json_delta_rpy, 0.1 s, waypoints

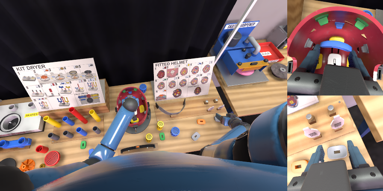R 355 -583 63, 63 -12 -77, -19 -98 0, 59. L 510 17 145, 53 2 -85, -3 -100 -4, 71. Base. Head -8 61. Camera 96 -10 964, 48 -7 -88, -14 -99 0

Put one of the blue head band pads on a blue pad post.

{"right": {"position": {"x": -0.1, "y": 0.4, "z": 0.5}, "rotation": {"roll": 0.2, "pitch": 0.0, "yaw": 0.8}}, "left": {"position": {"x": 28.7, "y": -4.6, "z": -24.3}, "rotation": {"roll": -2.0, "pitch": -0.9, "yaw": 4.4}, "grip": 0.65}, "base": {"forward": 0.0, "left": 0.1, "turn_left": 0.0}, "head": {"pan": 0.9, "tilt": -0.3}}
